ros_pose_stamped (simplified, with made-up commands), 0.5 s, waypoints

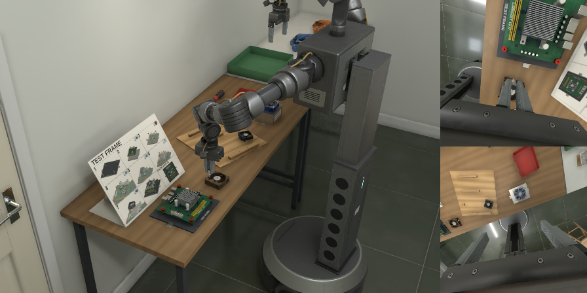R 376 -90 489, 0 0 -100, 0 -100 0, 110. L 295 536 127, 0 -1 -100, 99 14 0, 11. Base. Camera -740 1876 1400, 49 -67 -56, -80 -59 1
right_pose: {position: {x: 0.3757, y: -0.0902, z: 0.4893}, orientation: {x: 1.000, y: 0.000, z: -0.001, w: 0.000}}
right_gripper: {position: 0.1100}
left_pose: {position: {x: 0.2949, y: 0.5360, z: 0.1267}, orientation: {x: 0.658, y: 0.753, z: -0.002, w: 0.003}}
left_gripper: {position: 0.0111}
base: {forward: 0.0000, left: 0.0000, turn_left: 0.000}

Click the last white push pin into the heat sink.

right_pose: {position: {x: 0.3759, y: -0.0905, z: 0.4890}, orientation: {x: 1.000, y: 0.000, z: 0.000, w: 0.000}}
left_pose: {position: {x: 0.2879, y: 0.6226, z: 0.0939}, orientation: {x: 0.655, y: 0.755, z: 0.001, w: -0.001}}
left_gripper: {position: 0.0061}
base: {forward: 0.0001, left: 0.0000, turn_left: -0.001}
